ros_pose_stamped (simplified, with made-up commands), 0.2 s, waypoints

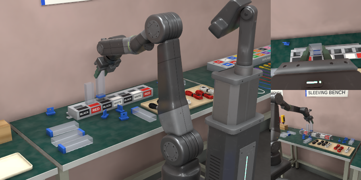R 650 -53 175, 65 1 -76, 1 -100 0, 40. Base. Camera -789 907 739, 73 -59 -35, -63 -77 -1
pose: {position: {x: 0.6500, y: -0.0530, z: 0.1746}, orientation: {x: -0.939, y: -0.003, z: -0.345, w: 0.002}}
gripper: {position: 0.0400}
base: {forward: 0.0000, left: 0.0000, turn_left: 0.000}

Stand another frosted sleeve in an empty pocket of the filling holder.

pose: {position: {x: 0.6506, y: -0.0530, z: 0.1651}, orientation: {x: -0.939, y: -0.003, z: -0.344, w: 0.002}}
gripper: {position: 0.0380}
